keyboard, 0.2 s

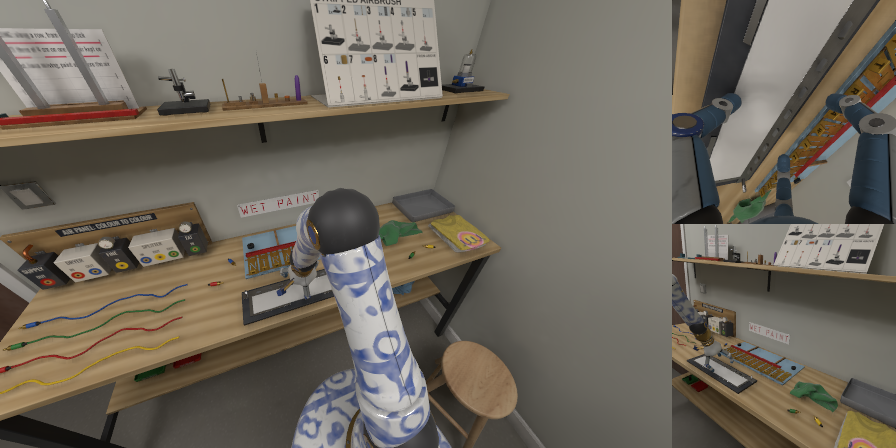R -123 673 525, -15 89 42, -31 -45 84, 105, tips 0 -61 146, 52 30 147, -52 30 147. Base. Camera 1577, 0 62 78, 100 0 0

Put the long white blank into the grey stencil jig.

> a1 r9 e1 x4 index -1 -1 0 middle 3 -1 0
